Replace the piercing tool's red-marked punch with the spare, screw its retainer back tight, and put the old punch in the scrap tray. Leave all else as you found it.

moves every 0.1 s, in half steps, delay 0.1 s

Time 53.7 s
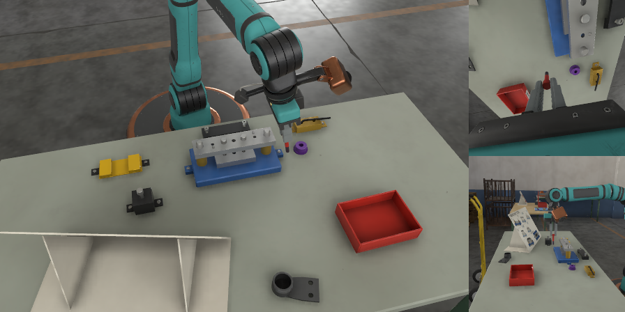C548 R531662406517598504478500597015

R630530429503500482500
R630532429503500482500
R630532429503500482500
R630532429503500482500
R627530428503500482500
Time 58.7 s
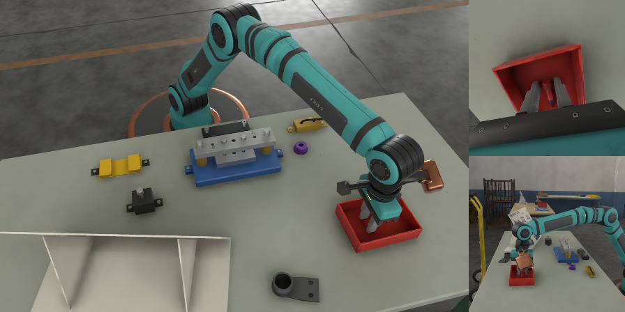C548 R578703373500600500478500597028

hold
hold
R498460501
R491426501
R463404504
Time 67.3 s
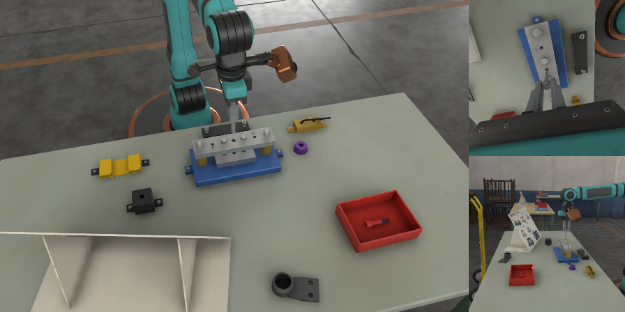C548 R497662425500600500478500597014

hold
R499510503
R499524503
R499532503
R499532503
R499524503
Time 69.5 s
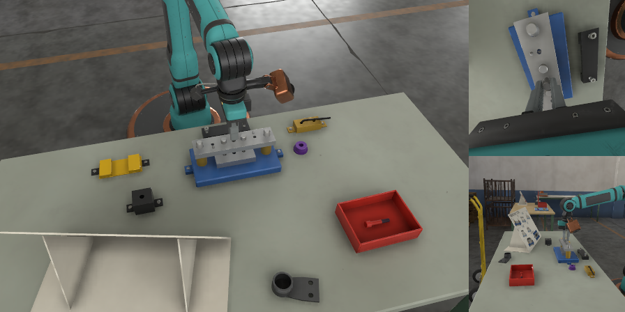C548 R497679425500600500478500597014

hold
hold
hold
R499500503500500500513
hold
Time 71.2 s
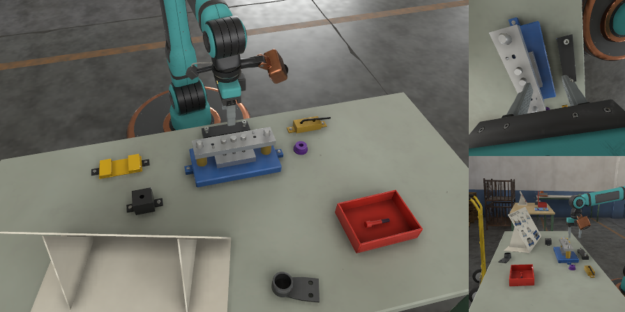C548 R493674442500600500478500597057

R481592577
R485590560
R490562538
hold
R498510508
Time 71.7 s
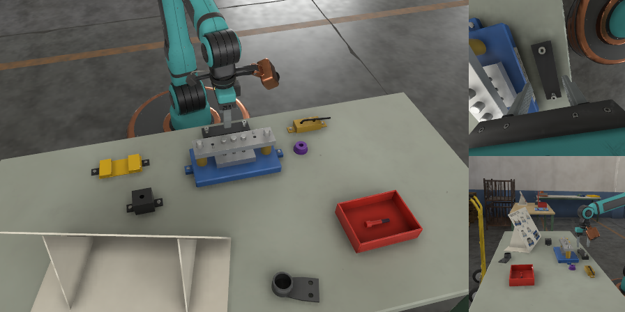C548 R490690455500600500478500597057

hold
hold
hold
R499516503
R499536503
R499552503
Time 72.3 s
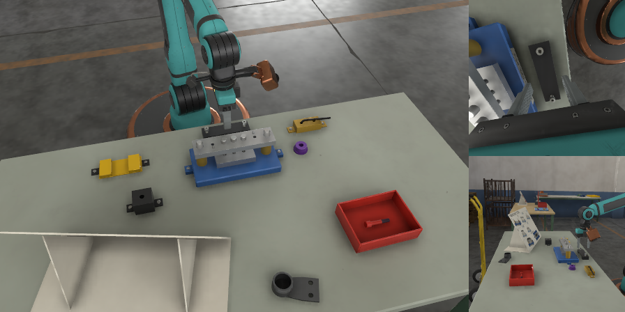C548 R490692455500600500478500597057

R501556502
R499550503
R499540503
R499524503
hold
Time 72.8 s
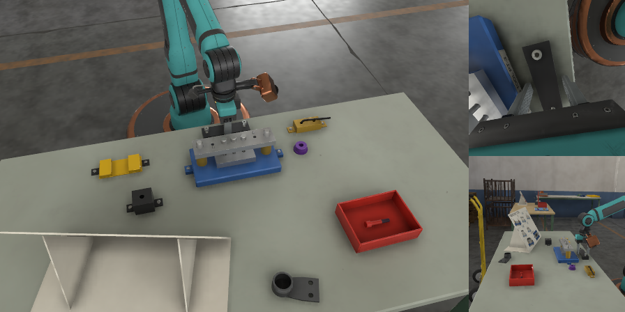C548 R490702455500600500478500597057

hold
R500498500499500498460
R500498500499500498460
R498498501500500500460
R498498501500500500490
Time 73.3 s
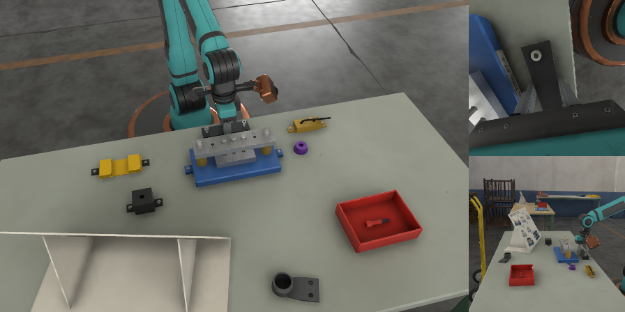C548 R490703455500600500478500597042

R498498501498500501490
R498498501498500501490
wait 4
R498478501
R500456500
R503422489
R506398475
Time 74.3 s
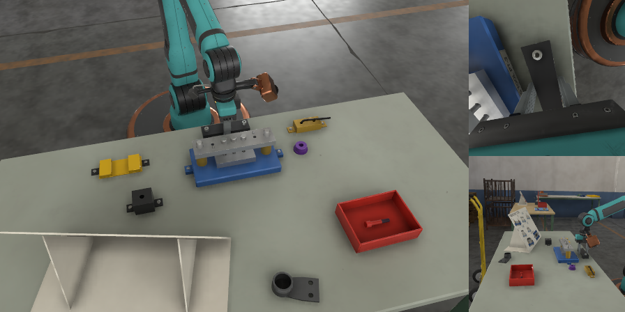C548 R490700455500600500478500597042

R509382457
R512380446
R515384440
R516394434
R519420419
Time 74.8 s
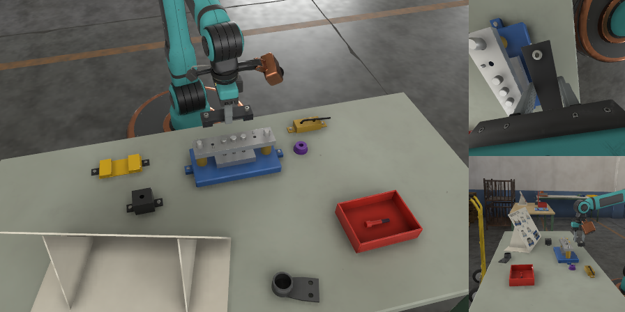C548 R492678446500600500478500597042

R521452406
R521492403
R520520413
R513522441
hold
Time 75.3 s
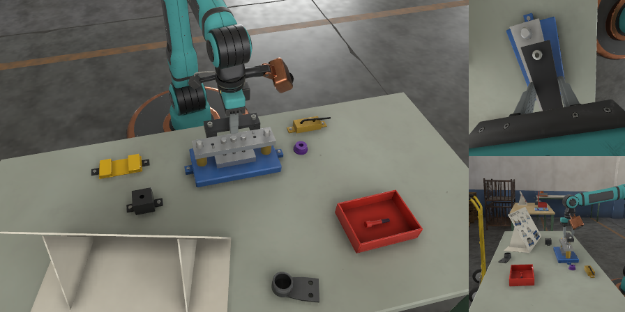C548 R496673428500600500478500597042

hold
hold
hold
hold
R499504503
R499514503
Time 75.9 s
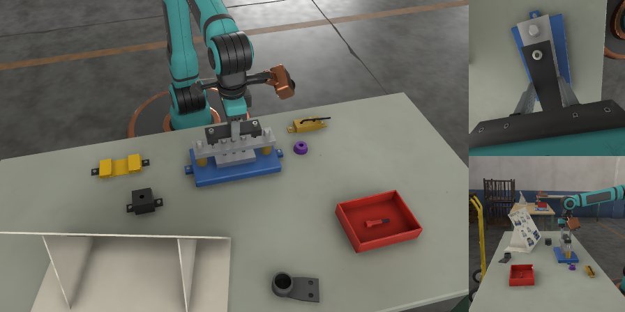C548 R497675425500600500478500597042

R499518503
R499514503
R501510502
R500506500
hold
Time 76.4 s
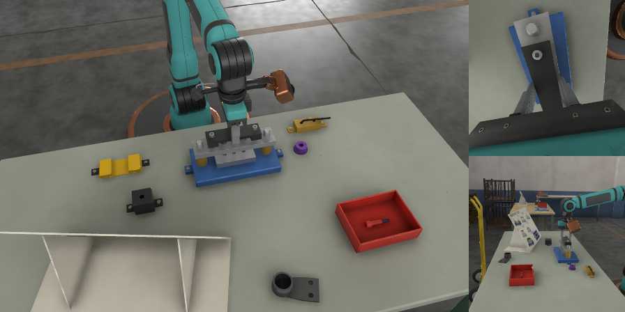C548 R497679425500600500478500597042

R498498501
hold
hold
R499498503
R499500503
R499500503
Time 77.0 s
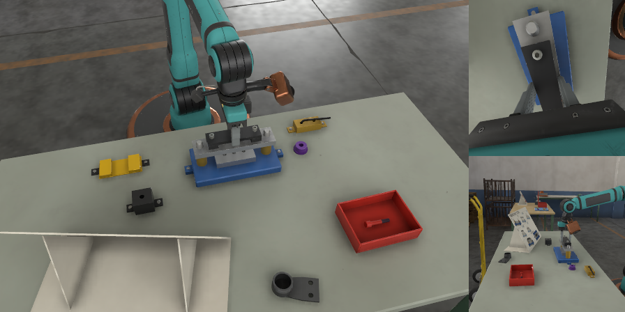C548 R497680425500600500478500597042

hold
hold
R499500503500500500516
hold
hold
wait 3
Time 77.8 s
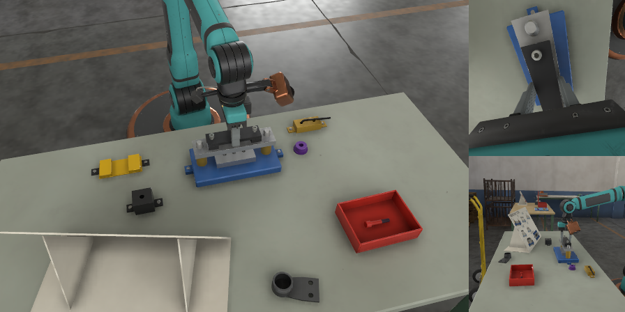C548 R497680425500600500478500597047

hold
R500498500
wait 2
R498476501
R503454505
R523434519
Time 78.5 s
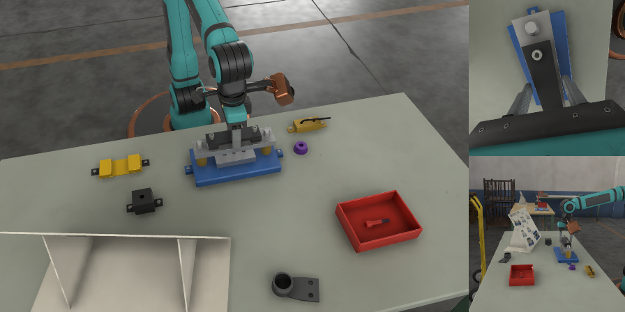C548 R497679425500600500478500597058

R550430537
R581448557
R599468569500500500466
R611488576
R615496578
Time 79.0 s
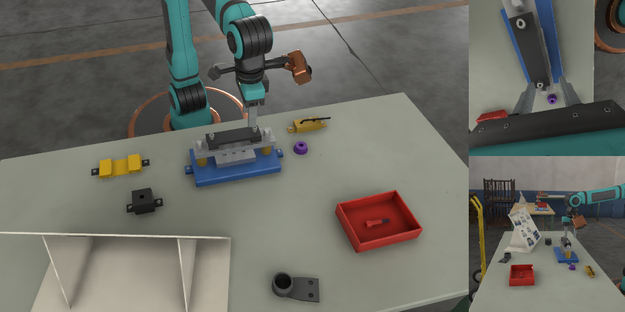C548 R510669434500600500478500597035

R615504578
R612514578
R605534574
R600556570
R594572567
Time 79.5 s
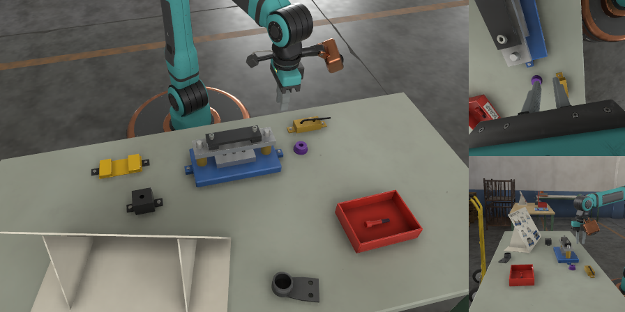C548 R532672449499600500478500597024

R589582563
R578582556
R563578546
R541554529
hold
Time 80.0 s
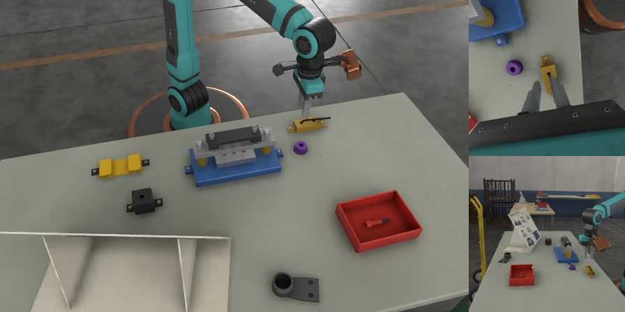C548 R548688460499600500478500598024

hold
hold
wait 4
R496498500
hold
hold
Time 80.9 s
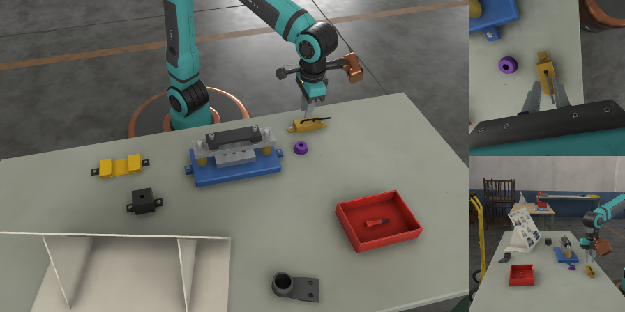C548 R550690461500600500478500597024

R498498501
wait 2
R496512500497502507500
R494528501496502512500
R494536501497502514500
R497534502497502511500
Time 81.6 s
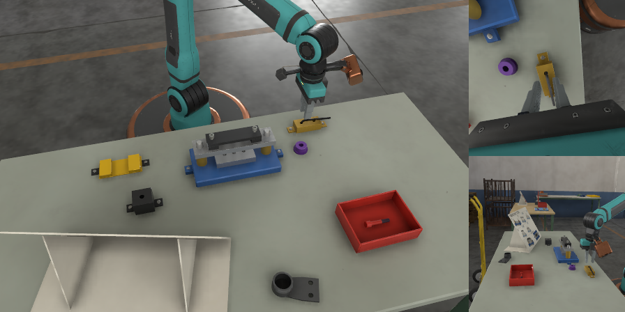C548 R550692461497600499478500598024

R497528502
R497522502499500503500
R498516501
hold
R498502501
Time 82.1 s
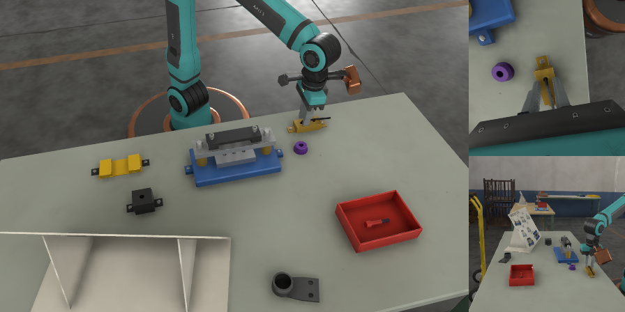C548 R549698461492600498479500598024

R497498502500500500476
hold
hold
hold
hold
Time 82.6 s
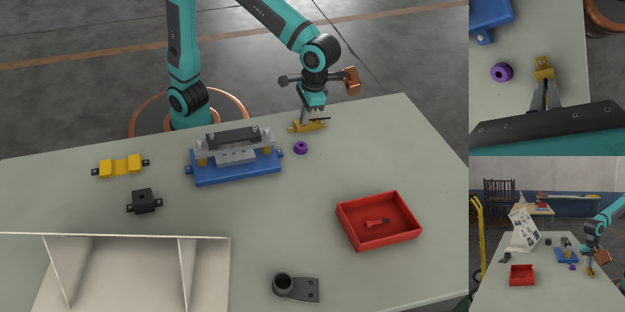C548 R549699461492600498479500598005

hold
R497490499502500492500
R496482498504500484500
R496470498504500484500
R497462499
R497450499500506496500
R493436497499512498500
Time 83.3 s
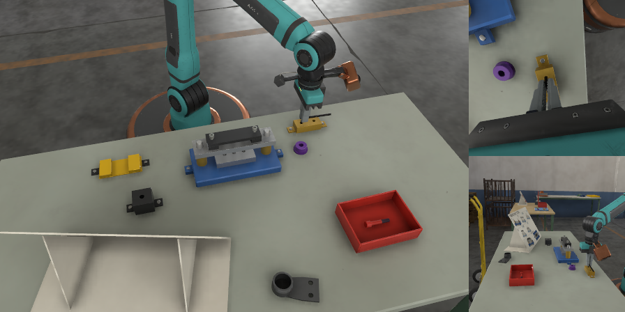C548 R549695460499600500479500598005

R474422480500524500500
R452414463500534500500
R435410446500542500500
R425408438500546500500
R421408435498546501500
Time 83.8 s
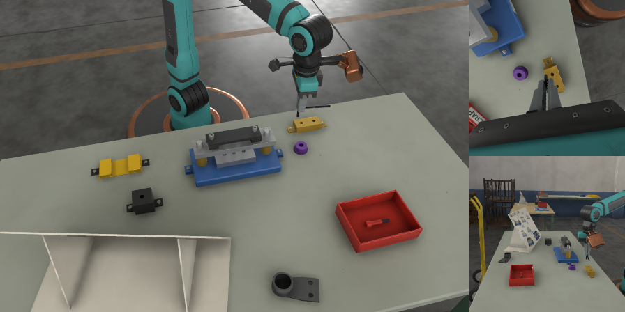C548 R544681456500600500496500600005

R420410436498546501500
R418422433498546501500
R413434429498546501500
R406454421500546500500
R402472419500546500500
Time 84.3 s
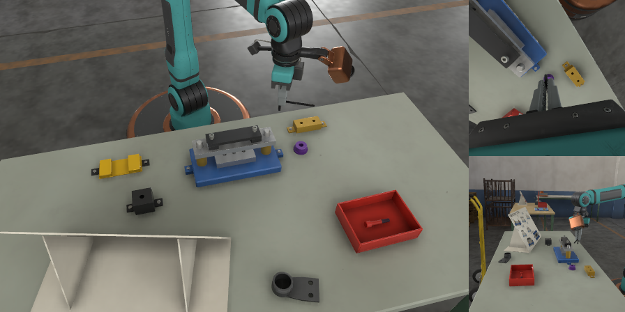C548 R528664442500600500528500596005

R409490426498544501500
R422502437499546503500
R450506460499568503500
R473504479499596503500
R491502493498620501500
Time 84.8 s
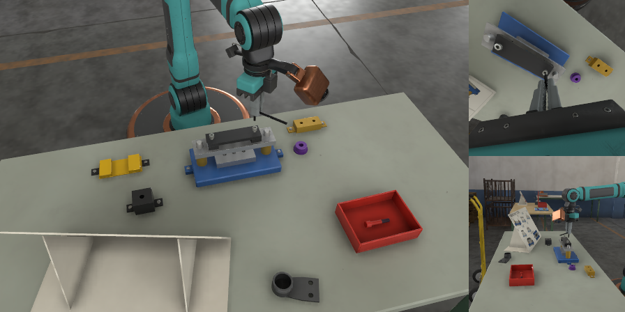C548 R511662428500600500559500581005

R497500499498632501500
R498498501498634501500
R498498501500636500500
R499498503500636500500
R499498503500628500500
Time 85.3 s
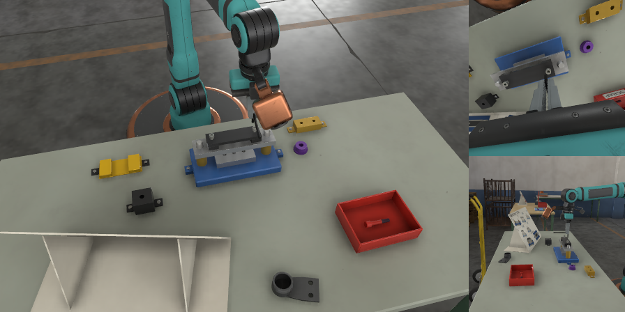C548 R510662427500600500600500506005

R499498503500594500500
hold
hold
hold
hold
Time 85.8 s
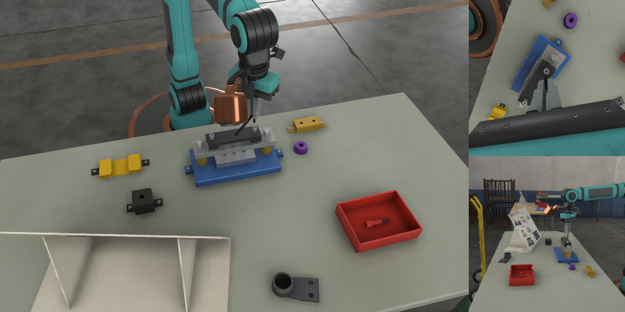C548 R510662427500600500586500448005

hold
R501506502
R501516502
R501522502
R499520503500498500500
R499514503
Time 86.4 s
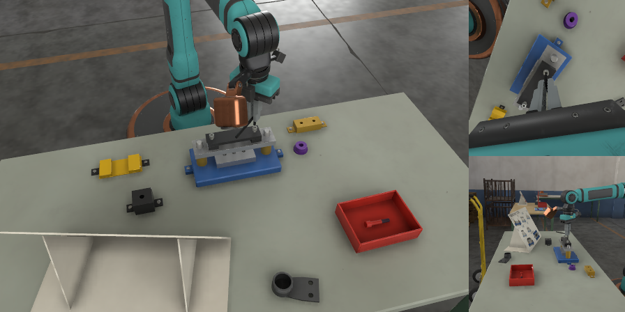C548 R510665427500600500586500448005

R498510501
R498508501
R498506501
R499504503
R499504503
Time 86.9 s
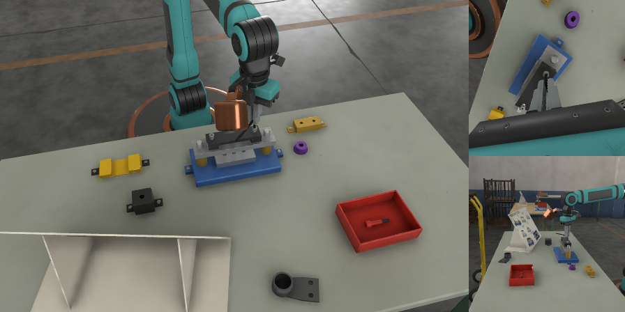C548 R510667427500600500586500449005

R499506503
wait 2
R501500502
R501498502
hold
R499500503
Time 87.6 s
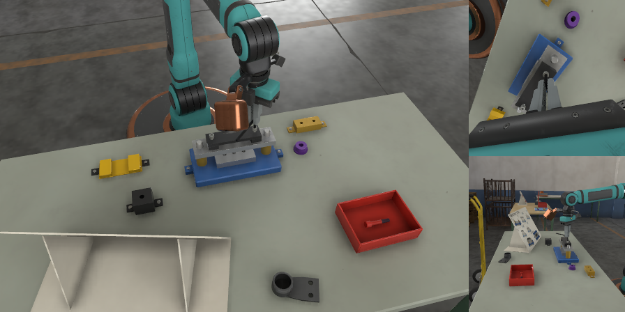C548 R510667427500600500586500449005

R499502503
R499504503
hold
hold
hold
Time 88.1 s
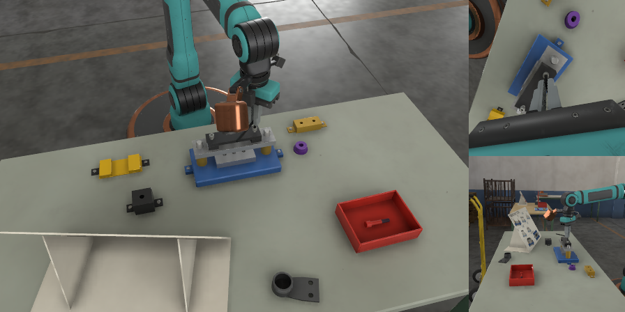C548 R510668427500600500586500449005

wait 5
R501498502
R501500502500500500515
hold
hold
R499498503
R497498502500500500517
R487500501
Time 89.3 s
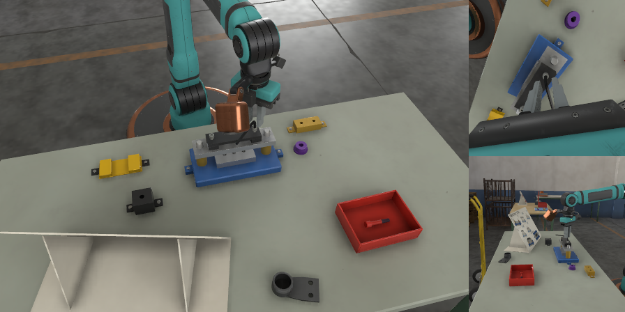C548 R511668427500600500586500449020

R473502498500500500517
R463504497
R457504495500500500517
R457504495
R459504494
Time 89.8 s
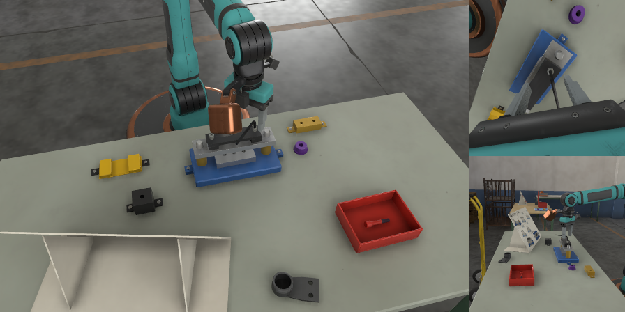C548 R506669427500600500586500449072

R470502497
hold
hold
hold
hold
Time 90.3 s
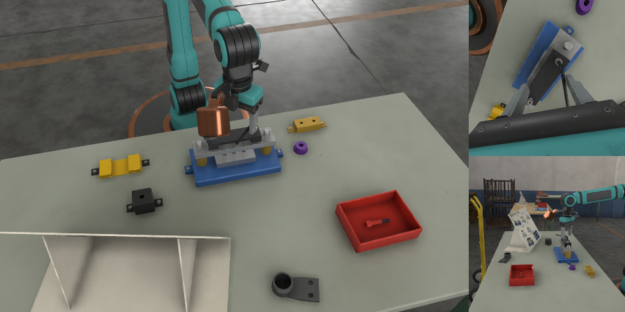C548 R500670426500600501586500449071

R488498503498490501500
R475498505498480501504
R459498517500472500500
R452498533500468500508
R463498555500468500500
R485498568500468500512
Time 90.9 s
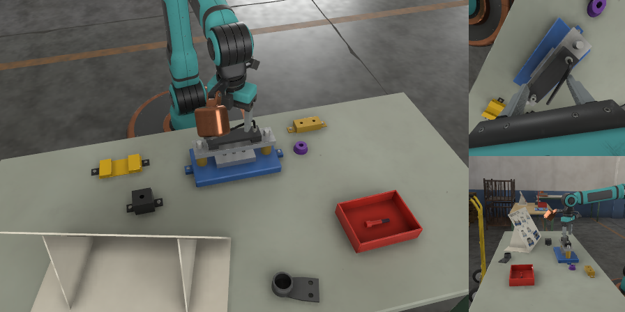C548 R496670428500600500592500460072

R520498565500468500500
R549500547500468500513
R567500511500468500500
R571500474500468500504
R551498437500468500500
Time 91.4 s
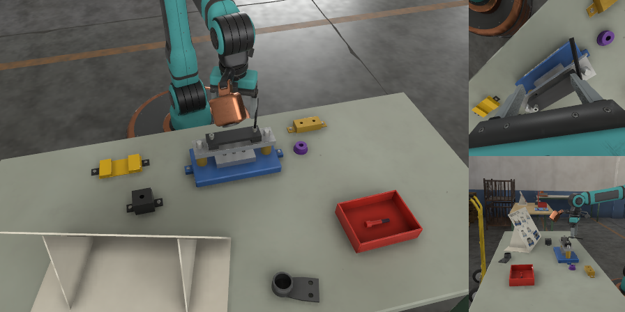C548 R499670438499600500598501482087

R523498414500468500505
R483498410501468497500
R449500419501468497504
R424498450499468498500
R414498484498468501504
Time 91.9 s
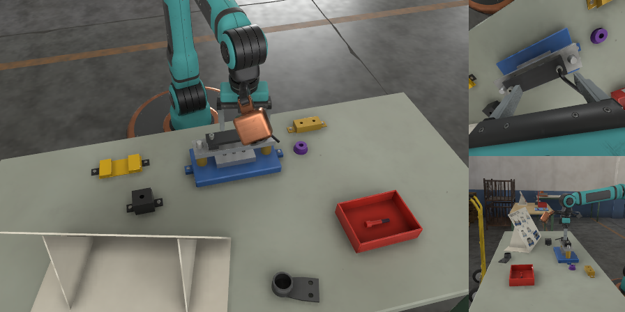C548 R503670423500600500600500505100

R426496524498468501500
R449496551498468501504
R491498563500468500500
R529498560500468500500
R563500535500468500500
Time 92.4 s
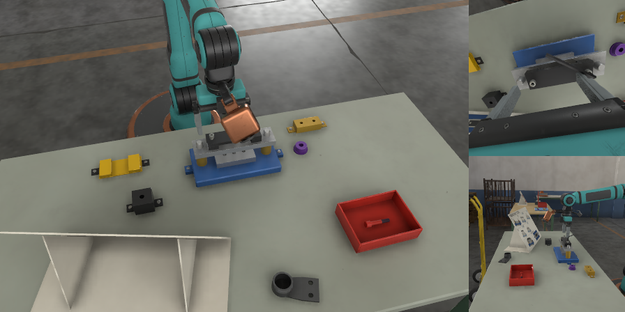C548 R490670426500600500596500527108

R581500503500468500500
R581500463500466500500
R564500431500468500500
R531500412502468499500
R496498407502468499500
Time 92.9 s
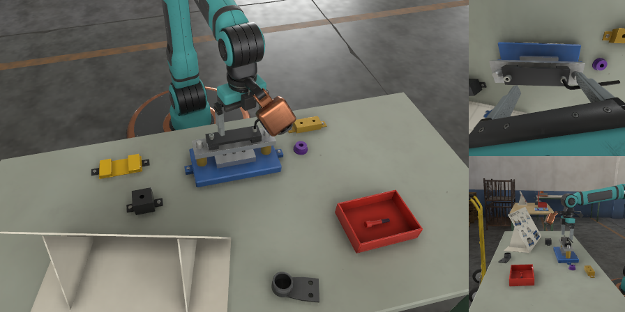C548 R504671425499600499587501548108

R460498426499468498500
R436498455499468498500
R431498497499468498500
R441496531500468500500
R472498559498468501500
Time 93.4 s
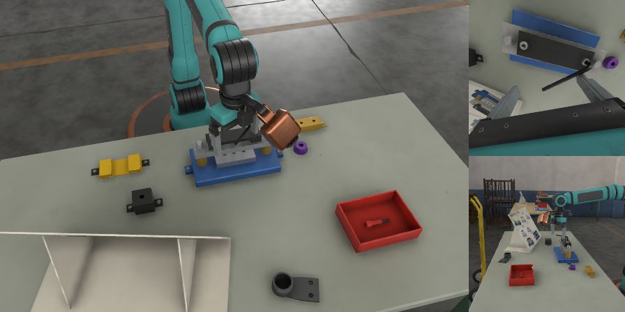C548 R498671412500600500574500567108

R507498570498468501500
R549498562500468500500
R578498540500468500500
R593500503500468500500
R591500469500468500500
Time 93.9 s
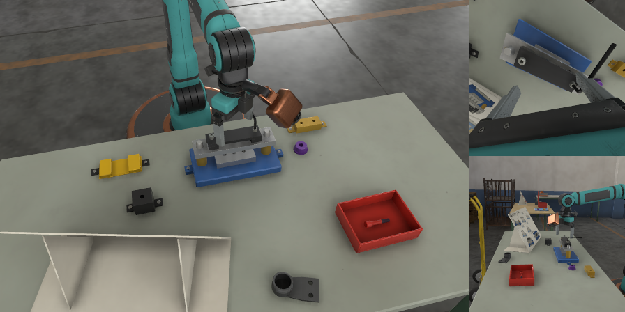C548 R500671423500600499557500582108

R567500437502468499500
R537498417502468499500
R496498419500468500500
R463498434500468500500
R440498471499468498500
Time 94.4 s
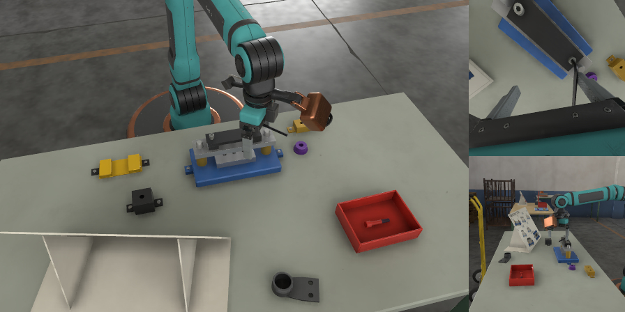C548 R512671411500600500537500593108

R434496507499468498500
R452498545500468500500
R478496569498468501500
R520498576500468500500
R554498570500468500500
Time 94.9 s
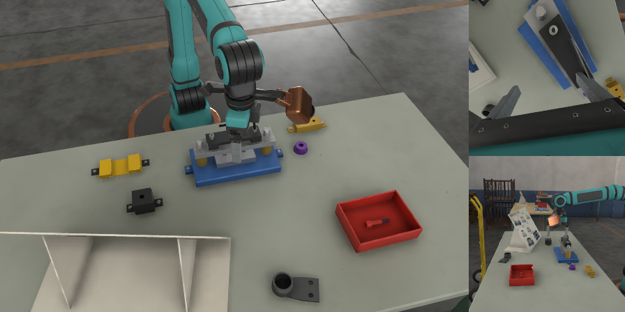C548 R502671412500600500516500599108

R582500544500468500500
R598500511500468500500
R601500470500468500500
R590500437502468499500
R557502412502468499500
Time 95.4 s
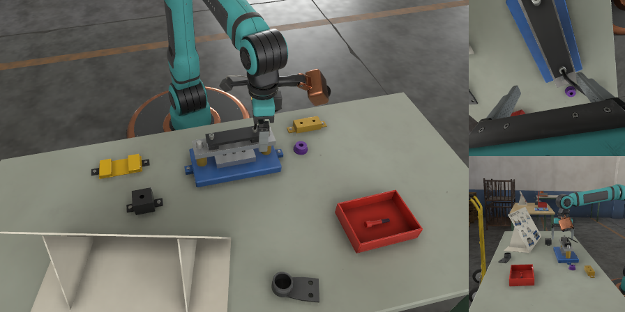C548 R517671419500600499493501600108

R519502400500468500500
R472502407500468500500
R434502425500468500500
R406500461500468500500
R395500496499468498500
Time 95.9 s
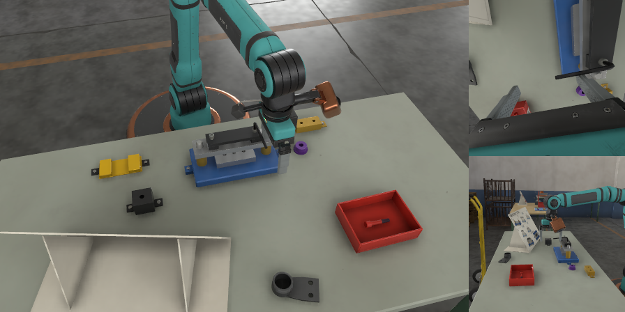C548 R520672401500600500471500596108

R399498537497468499500
R411498570498468501500
R435498597498466501500
R458500614501466502503
R487500627501466502500
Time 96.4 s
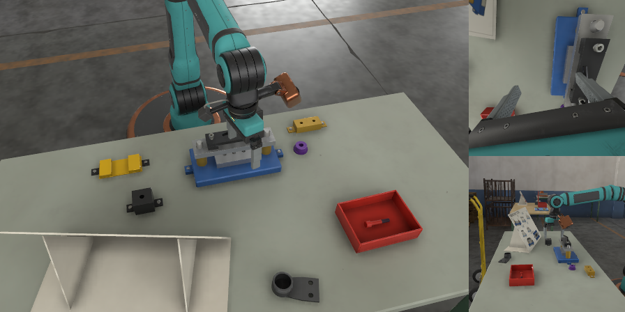C548 R502672408501600499450501587105

R514500632501466502500
R538500626
R556498613
R575498590504496502500
R590496568
